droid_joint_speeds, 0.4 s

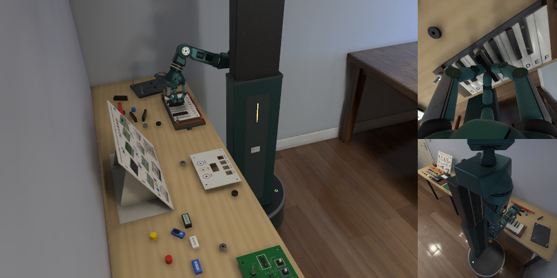R joints -85 -4 117 20 -80 147, 78 322 85, 3 -1 -100, 50 -87 2, 11, tips 0 -14 150, 14 8 152, -10 6 151. Torso joints 756. Base. Camera -1487 610 954, 79 -22 -58, -29 -95 -3

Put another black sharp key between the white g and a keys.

[0.01, -0.03, -0.13, 0.02, 0.14, -0.07, 1.00, 0.000, 0.000, 0.000, 0.000, 0.000, 0.000, 0.000, 0.000, 0.000, 0.000, 0.000, 0.000, 0.000]
